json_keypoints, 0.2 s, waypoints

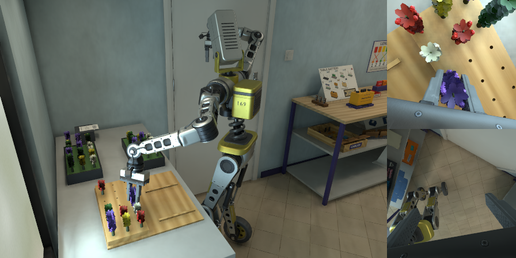R 297 -358 475, 0 0 -100, 0 -100 0, 110. L 188 658 87, -2 26 -97, 100 10 0, 28. Base. Camera -467 1410 839, 41 -81 -41, -89 -45 0
{"right": {"points": [296.9, -358.3, 594.8, 297.0, -293.4, 474.8, 297.1, -423.4, 474.8]}, "left": {"points": [190.8, 626.7, 203.3, 211.8, 660.0, 87.4, 163.9, 655.3, 87.3]}, "base": [0.0, 0.0, 0.000]}

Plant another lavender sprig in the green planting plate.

{"left": {"points": [190.7, 626.6, 203.6, 197.9, 658.5, 87.7, 178.0, 656.6, 87.6]}, "base": [-0.1, 0.0, 0.000]}
